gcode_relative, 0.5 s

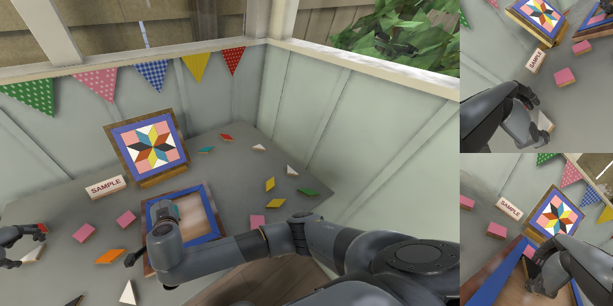R 458 106 49, 28 2 -96, 95 12 28, 32, tips 17 20 123, 26 69 124, 6 69 125, -13 42 60. L 482 508 46, 0 0 -100, -92 40 0, 54, tips 17 -11 123, 27 -82 125, 6 -82 125, -13 -40 67. Base. Camera 129 -24 625, 69 -22 -69, -30 -95 0

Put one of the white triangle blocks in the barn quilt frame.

T1 G91 G1 X4.4 Y2.0 Z-1.8 A0.0 B0.0 C0.0 S17.3
T2 G91 G1 X0.0 Y0.0 Z0.0 A0.0 B0.0 C0.0 S54.0
